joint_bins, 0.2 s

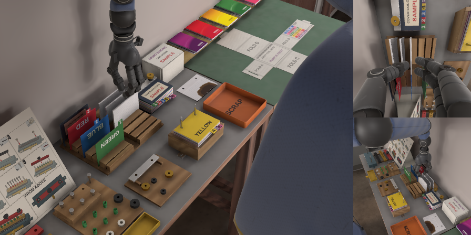R joints 93 14 -112 77 -68 10 -39, 859 12 960, -3 6 -100, -97 -23 2, 12, tips 0 -18 176, 15 16 178, -15 17 178. Torso joints 844. Base. Camera -296 657 2028, 59 -44 -67, -59 -81 0

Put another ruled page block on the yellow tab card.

126 124 124 124 129 124 120 21 128 128 128 128 128 128 128 128 128 128 128 128 128
